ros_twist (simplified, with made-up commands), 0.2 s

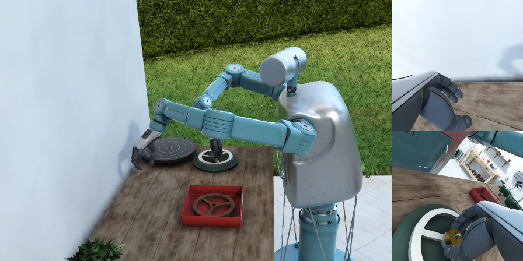R 451 -15 49, 0 0 -100, -44 90 0, 32, tips 15 23 124, 24 70 126, 7 71 125. L 675 253 128, 0 0 -100, -67 -75 0, 38, tips 15 -21 125, 24 -73 125, 6 -73 125. Base. Camera 208 1507 800, 19 -90 -38, -98 -18 -6

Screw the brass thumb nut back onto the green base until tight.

right_twist: {linear: {x: 0.004, y: 0.000, z: 0.000}, angular: {x: 0.00, y: 0.00, z: 1.84}}
right_gripper: {position: 0.038}
right_thumb: {thumb_x: 0.000, thumb_y: 0.000, thumb_z: 0.000}
right_index: {index_x: 0.000, index_y: 0.000, index_z: 0.000}
right_middle: {middle_x: 0.000, middle_y: 0.000, middle_z: 0.000}
left_twist: {linear: {x: 0.000, y: 0.000, z: 0.000}, angular: {x: 0.00, y: 0.00, z: 0.00}}
left_gripper: {position: 0.038}
left_thumb: {thumb_x: 0.000, thumb_y: 0.000, thumb_z: 0.000}
left_index: {index_x: 0.000, index_y: 0.000, index_z: 0.000}
left_middle: {middle_x: 0.000, middle_y: 0.000, middle_z: 0.000}
cmd_vel: {linear: {x: 0.000, y: 0.000}, angular: {z: 0.00}}
